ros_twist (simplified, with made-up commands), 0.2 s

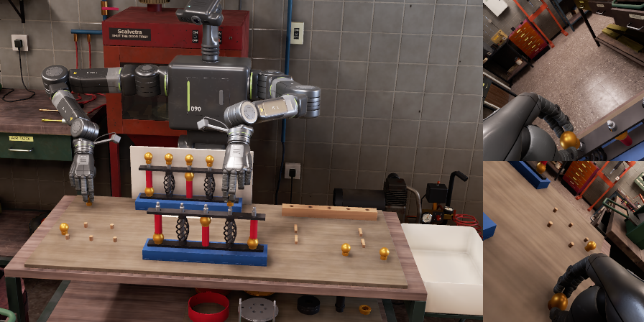R 386 -347 922, 5 2 -100, 98 18 5, 18, tips 15 28 124, 24 60 126, 6 63 125, -10 43 56, -22 42 51. L 679 133 1082, 5 0 -100, -100 0 -5, 19, tips 16 -27 124, 24 -61 126, 6 -61 125, -10 -43 56, -22 -41 51. Base. Camera 2193 250 1755, -93 -6 -35, -7 100 3

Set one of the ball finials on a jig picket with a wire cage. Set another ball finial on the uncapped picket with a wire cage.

right_twist: {linear: {x: 0.000, y: 0.000, z: 0.000}, angular: {x: 0.00, y: 0.00, z: 0.00}}
right_gripper: {position: 0.003}
right_thumb: {thumb_x: 0.000, thumb_y: 0.000, thumb_z: 0.000}
right_index: {index_x: 0.000, index_y: 0.000, index_z: 0.000}
right_middle: {middle_x: 0.000, middle_y: 0.000, middle_z: 0.000}
right_ring: {ring_x: 0.000, ring_y: 0.000, ring_z: 0.000}
right_little: {little_x: 0.000, little_y: 0.000, little_z: 0.000}
left_twist: {linear: {x: -0.001, y: 0.003, z: -0.028}, angular: {x: 0.00, y: 0.00, z: 0.00}}
left_gripper: {position: 0.004}
left_thumb: {thumb_x: 0.000, thumb_y: 0.000, thumb_z: 0.000}
left_index: {index_x: 0.000, index_y: 0.000, index_z: 0.000}
left_middle: {middle_x: 0.000, middle_y: 0.000, middle_z: 0.000}
left_ring: {ring_x: 0.000, ring_y: 0.000, ring_z: 0.000}
left_little: {little_x: 0.000, little_y: 0.000, little_z: 0.000}
cmd_vel: {linear: {x: 0.000, y: 0.000}, angular: {z: 0.00}}
